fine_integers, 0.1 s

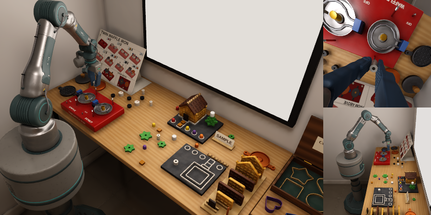R 478 296 121, -1 1 -100, -22 98 1, 15. Base. Camera -215 -1058 1139, 52 57 -63, 74 -67 0
47848,29582,12097,3408,-31190,-188,1542,0,0,0

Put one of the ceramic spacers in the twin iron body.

47866,29579,11818,3407,-31174,-195,766,-3,0,-1
